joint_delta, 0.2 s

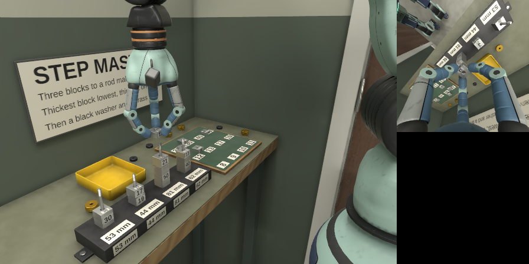R joints -20 4 115 -4 54 6, 365 128 160, 0 -1 -100, 96 27 0, 23, tips 0 -18 146, 18 10 146, -18 10 146. Torso joints 271. Base. Camera 12 482 354, 54 -75 -38, -82 -58 -1

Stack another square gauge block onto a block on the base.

R423535436496533582485t500508497i488495495m511494495 B500500500
